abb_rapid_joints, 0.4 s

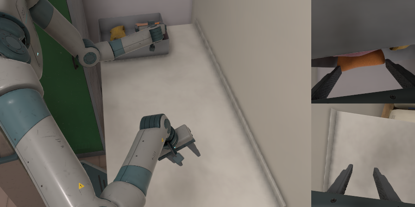R joints 38 68 -68 126 35 -62 -24, 520 -350 157, 46 6 -88, -89 3 -46, 58. L joints 24 -1 12 70 -70 -74 -101, 642 534 113, 13 91 -40, -99 14 0, 125. Torso joints 936. Base. Camera 258 -855 1029, 20 65 -73, 95 -30 -1
T_ROB_R: MoveAbsJ [38.1,67.9,-68.4,125.6,35.4,-62.0,-23.9], vmax, fine, tool0;
T_ROB_R: g_MoveTo 58.4;
T_ROB_L: MoveAbsJ [23.9,-0.9,12.2,70.2,-69.7,-73.6,-101.1], vmax, fine, tool0;
T_ROB_L: g_MoveTo 125.1;
Set_torso [935.6];
Set_base [0.0,0.0,0.0];

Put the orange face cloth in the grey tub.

T_ROB_L: MoveAbsJ [23.6,-2.0,12.4,72.0,-68.8,-74.5,-102.6], vmax, fine, tool0;
Set_base [0.0,-0.1,0.0];
